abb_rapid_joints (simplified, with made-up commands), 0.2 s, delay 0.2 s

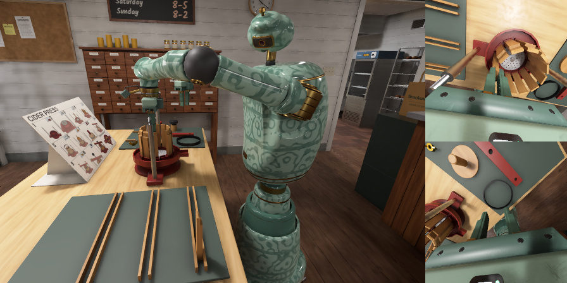R joints 137 64 -116 117 -107 110 -130, 420 -308 230, 0 1 -100, -59 -81 -1, 34. L joints 119 11 -107 74 -98 100 -150, 544 41 201, 0 0 -100, 3 -100 0, 6. Torso joints 298. Base. Camera 417 831 442, -13 -93 -36, -99 13 2
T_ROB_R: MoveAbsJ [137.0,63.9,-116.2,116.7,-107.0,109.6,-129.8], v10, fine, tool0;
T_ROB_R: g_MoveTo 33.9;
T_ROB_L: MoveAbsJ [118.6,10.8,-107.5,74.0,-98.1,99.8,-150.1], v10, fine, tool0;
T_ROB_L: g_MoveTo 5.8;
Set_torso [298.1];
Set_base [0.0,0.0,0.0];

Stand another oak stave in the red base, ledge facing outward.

T_ROB_L: MoveAbsJ [117.9,10.8,-107.6,74.0,-98.3,99.1,-149.7], v30, fine, tool0;
T_ROB_L: g_MoveTo 0.0;
